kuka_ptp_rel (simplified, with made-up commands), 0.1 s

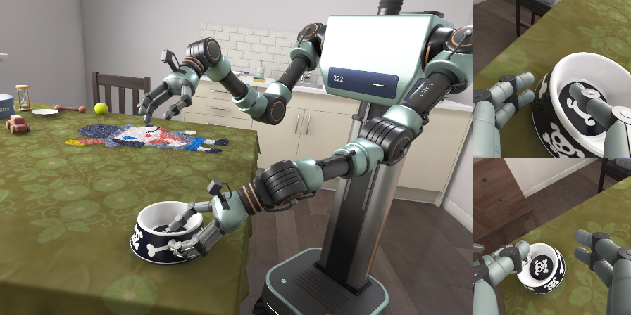R joints 38 -4 88 19 -74 81, 738 -123 259, 73 38 -56, 33 -93 -19, 51, tips 0 -35 145, 12 33 146, -12 34 146. L joints 39 -9 45 32 -35 56, 776 47 55, 73 -44 -52, -40 -89 19, 41, tips 0 29 145, 12 -29 146, -12 -29 146. Torso joints 668. Camera 1040 491 417, -63 -70 -34, -77 64 10

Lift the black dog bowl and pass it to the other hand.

R: GRIP(51.7)
L: PTP_REL {A1 0.91, A2 0.05, A3 -2.72, A4 1.85, A5 1.50, A6 -2.00}
L: GRIP(33.1)
L: SET_thumb({thumb_x 0.0, thumb_y -1.4, thumb_z 0.0})
L: SET_index({index_x 0.0, index_y 1.1, index_z 0.0})
L: SET_middle({middle_x 0.0, middle_y 1.1, middle_z 0.0})
